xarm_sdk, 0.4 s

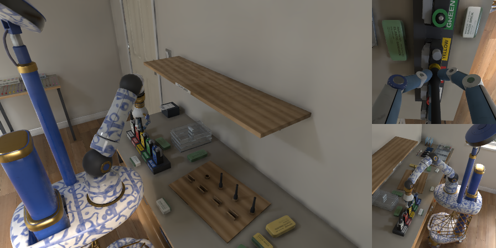R 390 391 171, -1 3 -100, -90 43 2, 13, tips 0 -12 147, 13 8 146, -14 8 146. Base. Camera -4 -787 915, 44 73 -51, 85 -53 -2
arm.set_servo_cartesian([390.3, 391.1, 171.2, 178.7, 1.2, -115.7])
arm.set_gripper_position(76)
arm.move_thumb(0.0, -11.9, 146.6)
arm.move_index(12.7, 7.7, 146.0)
arm.move_middle(-14.0, 8.5, 146.2)
base.move(0.0, 0.0, 0.0)

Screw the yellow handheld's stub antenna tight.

arm.set_servo_cartesian([387.7, 390.2, 170.8, 178.5, 0.9, -172.0])
arm.set_gripper_position(0)
arm.move_thumb(0.0, 1.0, 140.3)
arm.move_index(-2.3, -1.2, 137.0)
arm.move_middle(2.1, -1.5, 136.7)
base.move(-0.1, -0.1, 0.0)
